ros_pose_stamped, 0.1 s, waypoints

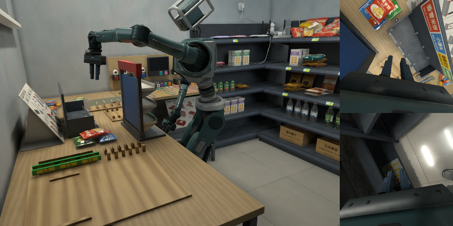R 260 -303 557, 52 -15 -84, -85 -15 -50, 17. L 595 190 1098, 14 2 -99, 93 -35 12, 22. Base. Camera 175 1520 1274, 1 -96 -28, -100 0 -4
right_pose: {position: {x: 0.2596, y: -0.3033, z: 0.5568}, orientation: {x: -0.713, y: 0.641, z: -0.256, w: 0.123}}
right_gripper: {position: 0.0174}
left_pose: {position: {x: 0.5955, y: 0.1897, z: 1.0979}, orientation: {x: 0.820, y: 0.567, z: 0.062, w: 0.033}}
left_gripper: {position: 0.0219}
base: {forward: 0.0000, left: 0.0000, turn_left: 0.000}

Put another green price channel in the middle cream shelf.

right_pose: {position: {x: 0.2596, y: -0.3035, z: 0.5569}, orientation: {x: -0.715, y: 0.639, z: -0.255, w: 0.125}}
left_pose: {position: {x: 0.6011, y: 0.2739, z: 1.1058}, orientation: {x: 0.864, y: 0.468, z: 0.062, w: 0.176}}
base: {forward: 0.0004, left: -0.0005, turn_left: 0.000}
